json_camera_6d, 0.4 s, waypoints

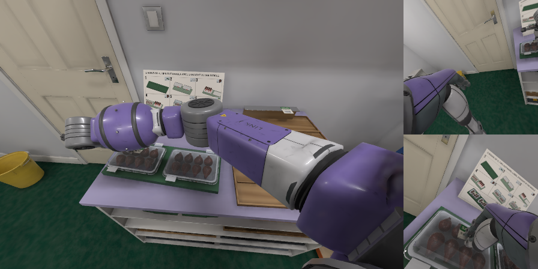R -274 59 548, 0 70 71, 23 -69 68, 0, tips 15 37 124, 24 49 125, 7 51 125, -10 41 60. L -531 221 11, 0 73 68, 57 56 -61, 96, tips 15 12 123, 21 -106 124, 4 -106 125, -13 -107 122. Base. Head -34 42. Camera 1283, 0 -74 -68
{"right": {"position": [-0.274, 0.059, 0.548], "rotation": [-0.973, -0.162, 0.166, 0.232, -0.695, 0.681], "gripper": 0.000, "thumb": [0.015, 0.037, 0.124], "index": [0.024, 0.049, 0.125], "middle": [0.007, 0.051, 0.125], "ring": [-0.010, 0.041, 0.060]}, "left": {"position": [-0.531, 0.221, 0.011], "rotation": [0.824, -0.384, 0.416, 0.566, 0.560, -0.605], "gripper": 0.096, "thumb": [0.015, 0.012, 0.123], "index": [0.021, -0.106, 0.124], "middle": [0.004, -0.106, 0.125], "ring": [-0.013, -0.107, 0.122]}, "base": [0.000, 0.000, 0.000], "head": [-0.600, 0.741]}

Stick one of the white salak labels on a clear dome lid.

{"right": {"position": [-0.275, 0.067, 0.550], "rotation": [-0.973, -0.159, 0.170, 0.232, -0.667, 0.708], "gripper": 0.000, "thumb": [0.016, 0.042, 0.123], "index": [0.023, 0.048, 0.125], "middle": [0.007, 0.049, 0.124], "ring": [-0.010, 0.041, 0.060]}, "left": {"position": [-0.531, 0.222, 0.011], "rotation": [0.824, -0.384, 0.416, 0.566, 0.560, -0.605], "gripper": 0.096, "thumb": [0.015, 0.012, 0.123], "index": [0.021, -0.106, 0.124], "middle": [0.004, -0.106, 0.125], "ring": [-0.013, -0.107, 0.122]}, "base": [0.000, 0.000, 0.000], "head": [-0.598, 0.741]}
